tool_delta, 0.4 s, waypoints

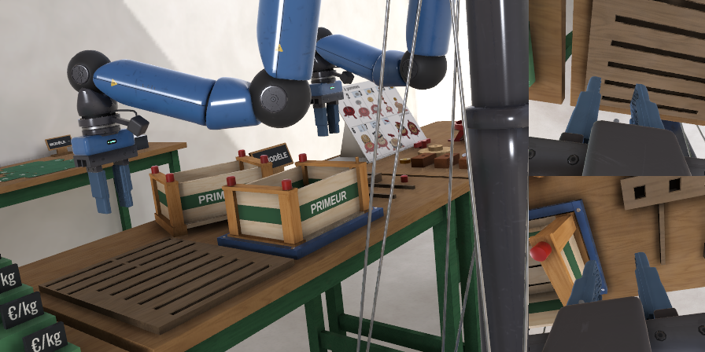R 142 199 1531, -1 100 -1, 68 1 73, 38. L -287 209 1000, 0 100 0, 68 0 74, 34. Base. Camera 383, -2 19 98, 99 13 0

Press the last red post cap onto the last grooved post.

R475645541499500500500 L500500500 B500500500
